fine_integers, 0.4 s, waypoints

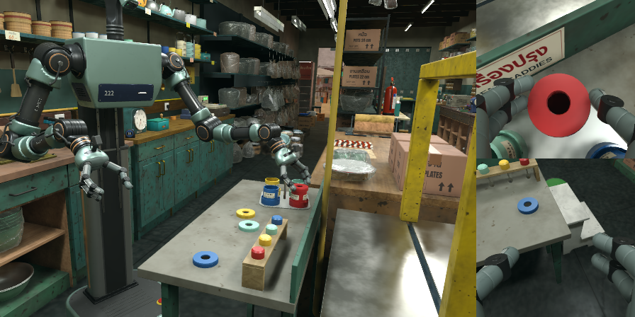R 521 -271 165, 81 12 -58, 14 -99 0, 74, tips 0 -46 146, 12 45 146, -12 45 147. L 694 373 87, 67 1 -75, -10 -99 -11, 58, tips 0 43 145, 12 -29 146, -12 -35 147. Base. Camera 1362 -679 461, -67 71 -23, 72 69 3
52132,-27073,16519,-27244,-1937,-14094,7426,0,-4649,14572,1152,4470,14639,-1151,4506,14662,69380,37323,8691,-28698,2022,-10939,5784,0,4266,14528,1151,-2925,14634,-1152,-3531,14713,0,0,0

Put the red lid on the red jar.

52111,-27068,16527,-27239,-1933,-14095,7451,0,-4725,14567,1151,4503,14640,-1152,4511,14660,69282,37268,7733,-28693,2020,-10942,4284,0,3967,14528,1151,-2916,14628,-1151,-2966,14610,-7,1,-1
